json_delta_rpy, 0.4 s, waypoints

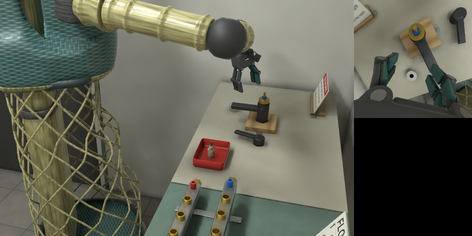R 712 -83 156, 23 -2 -97, -91 -36 -20, 78. Base. Camera 202 -1614 842, 12 87 -47, 99 -14 0

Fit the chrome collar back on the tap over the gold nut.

{"arm": {"position": {"x": -41.1, "y": 66.4, "z": -50.0}, "rotation": {"roll": -18.7, "pitch": -3.2, "yaw": 37.5}}, "base": {"forward": 0.5, "left": -0.1, "turn_left": 0.0}}
